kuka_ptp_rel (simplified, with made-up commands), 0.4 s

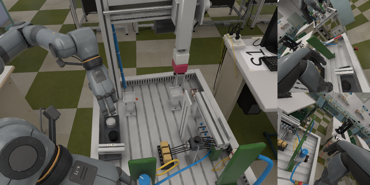R joints 81 47 -51 106 -119 97 -112, 516 2 334, 0 0 -100, 100 0 0, 96, tips 17 -13 122, 29 106 124, 6 107 125, -18 107 121. L joints -22 78 31 140 97 -67 -13, 413 286 256, 3 2 -100, -63 77 0, 52, tips 17 -13 124, 27 -81 125, 6 -81 124, -13 -40 67. Torso joints 706. Camera 623 -122 770, -14 68 -72, 99 16 -4

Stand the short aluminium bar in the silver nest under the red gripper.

L: PTP_REL {A1 7.68, A2 3.87, A3 -18.80, A4 -1.03, A5 -4.22, A6 10.80, A7 -14.39}
L: GRIP(52.5)
